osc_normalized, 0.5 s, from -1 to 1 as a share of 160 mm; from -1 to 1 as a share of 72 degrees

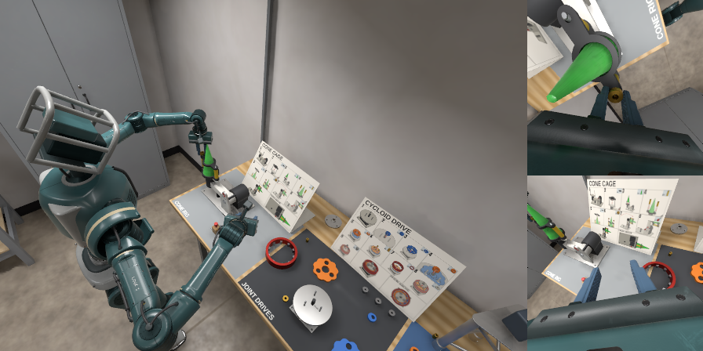R 435 -353 299, 67 46 -58, 56 -83 0, 53. L 552 162 242, -1 1 -100, -73 69 2, 24. Base. Camera 34 -837 1088, 52 53 -67, 75 -66 5

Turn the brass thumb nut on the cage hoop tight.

[0.000, 0.000, 0.000, 0.000, 0.000, 0.000, 0.05, -0.002, -0.003, -0.002, 0.008, -0.007, 0.254, 0.30, 0.000, 0.000, 0.000]
